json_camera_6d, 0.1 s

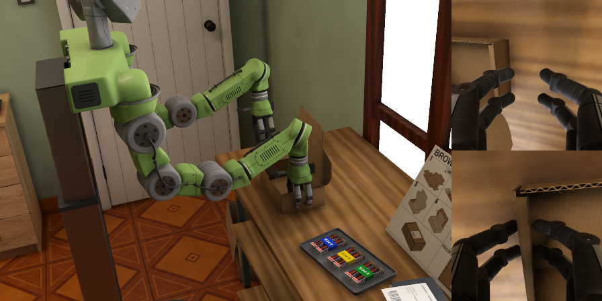R 244 169 1852, 9 88 46, -20 -44 87, 16, tips 18 -16 144, 18 15 143, -18 17 144, -18 -14 143. L 143 -42 2065, 13 95 27, -23 -24 94, 30, tips 19 23 146, 18 -23 147, -18 -23 147, -18 23 146. Base. Camera 1842, -8 -88 -46
{"right": {"position": [0.244, 0.169, 1.852], "rotation": [-0.975, 0.170, -0.141, -0.203, -0.441, 0.874], "gripper": 0.016, "thumb": [0.018, -0.016, 0.144], "index": [0.018, 0.015, 0.143], "middle": [-0.018, 0.017, 0.144], "ring": [-0.018, -0.014, 0.143]}, "left": {"position": [0.143, -0.042, 2.065], "rotation": [-0.963, 0.189, -0.191, -0.233, -0.238, 0.943], "gripper": 0.030, "thumb": [0.019, 0.023, 0.146], "index": [0.018, -0.023, 0.147], "middle": [-0.018, -0.023, 0.147], "ring": [-0.018, 0.023, 0.146]}, "base": [0.000, 0.000, 0.000]}

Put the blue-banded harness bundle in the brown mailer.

{"right": {"position": [0.244, 0.169, 1.852], "rotation": [-0.975, 0.170, -0.141, -0.203, -0.441, 0.874], "gripper": 0.026, "thumb": [0.018, -0.021, 0.146], "index": [0.018, 0.020, 0.146], "middle": [-0.018, 0.021, 0.147], "ring": [-0.018, -0.022, 0.146]}, "left": {"position": [0.143, -0.042, 2.065], "rotation": [-0.963, 0.189, -0.191, -0.234, -0.238, 0.943], "gripper": 0.030, "thumb": [0.019, 0.023, 0.147], "index": [0.018, -0.023, 0.147], "middle": [-0.018, -0.023, 0.147], "ring": [-0.018, 0.023, 0.147]}, "base": [0.000, 0.000, 0.000]}
